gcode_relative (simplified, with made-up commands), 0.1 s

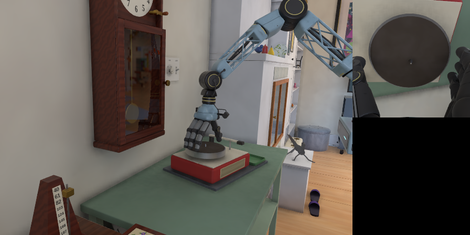R 709 213 885, 1 4 -100, 30 95 4, 152, tips 0 -105 168, 30 96 174, 0 102 170, -30 96 174. Camera 333 1314 1220, 42 -89 -19, -90 -43 2

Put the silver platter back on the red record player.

G91 G1 X-2.3 Y-1.2 Z15.8 A2.2 B-3.6 C-0.1 S152.3
M100 (thumb) 0.0 -3.3 -2.8
M100 (index) 0.0 5.3 -3.8
M100 (middle) 0.0 5.6 -2.9
M100 (ring) 0.0 5.6 -3.3
